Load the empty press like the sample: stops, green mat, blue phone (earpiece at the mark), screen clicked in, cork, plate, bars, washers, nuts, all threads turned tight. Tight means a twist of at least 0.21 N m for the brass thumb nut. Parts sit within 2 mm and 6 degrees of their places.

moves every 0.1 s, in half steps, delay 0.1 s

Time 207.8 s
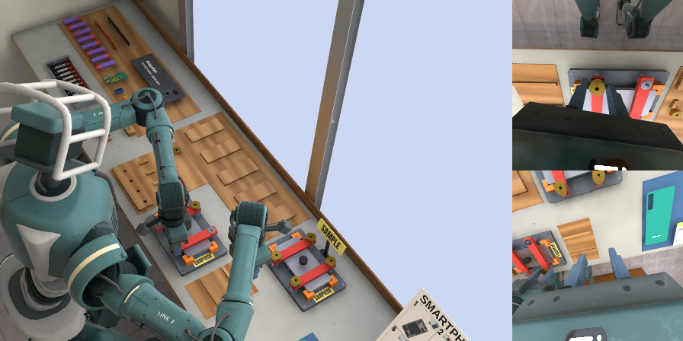C550 R515847461500600500555500416040e501806389 L468878497500600500454500589034e448819569

L501500498500386500500
L501500498499384502500
L500500500499384502500
L500500500502384501500e502496497
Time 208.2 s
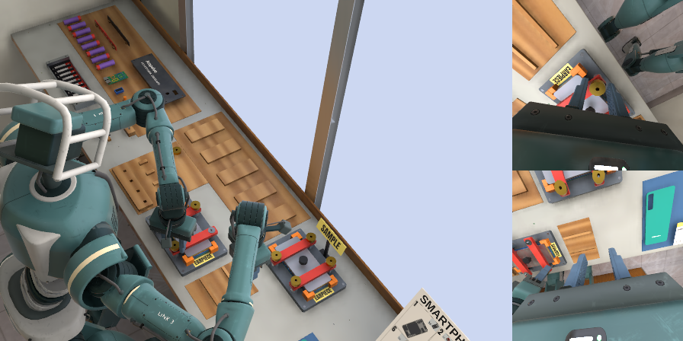C550 R515847461500600500555500416040e501806389 L468878496500600499402500521034e448820569

L500500500502384501500
L500500500500384500500
L502500501500384500500
L502500501500384500500e500500500
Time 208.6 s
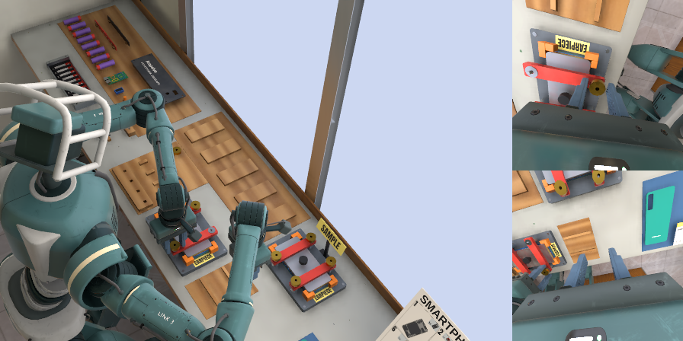C550 R515847461500600500555500416040e501806389 L468878496500600500422500438034e448820568

L500500500500384500500
L500500500500384500500
L500500500500384500500e501496503
L500500500500386500500
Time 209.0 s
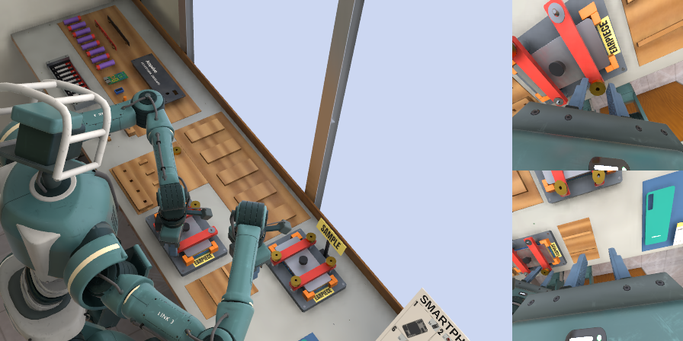C550 R515847461500600500555500416040e501806389 L469878496500600500499500400034e448820568

L500500500500384500500
L500500500500384500500
L499500502500384500500
L499500502500384500500
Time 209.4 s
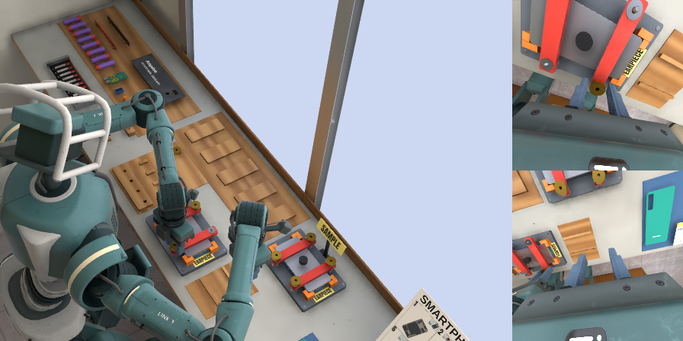C550 R515847461500600500555500416040e501806389 L468878496499600500576501435034e448820568

L500500500500392500489
L500500500500430500500e500496500
L500500500500472500500
hold
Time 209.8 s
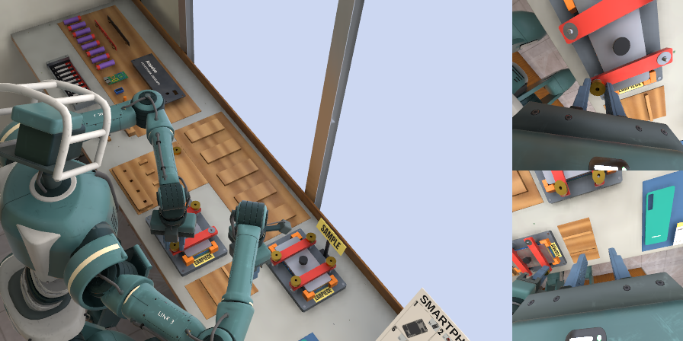C550 R515847461500600500555500416040e501806389 L468878497499600500600501495026e448821569

hold
L500500500500500500497
L500500500500500500497
hold
